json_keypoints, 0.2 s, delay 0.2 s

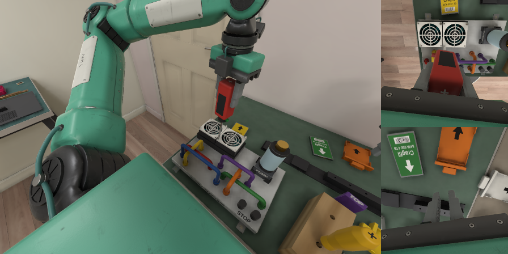R 684 -207 114, 0 0 -100, 39 -92 0, 16. L 418 202 254, 1 -1 -100, -16 -99 0, 42. Base. Camera 114 55 472, 51 48 -71, 68 -73 0
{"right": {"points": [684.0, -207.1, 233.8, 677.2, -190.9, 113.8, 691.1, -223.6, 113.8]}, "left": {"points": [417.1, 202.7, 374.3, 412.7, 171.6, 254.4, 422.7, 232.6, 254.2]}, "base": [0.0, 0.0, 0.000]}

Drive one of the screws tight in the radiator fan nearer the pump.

{"right": {"points": [684.2, -207.1, 233.7, 677.3, -190.8, 113.7, 691.2, -223.5, 113.7]}, "left": {"points": [417.8, 202.6, 369.7, 413.6, 181.8, 249.7, 420.5, 223.1, 249.6]}, "base": [0.0, -0.1, 0.000]}
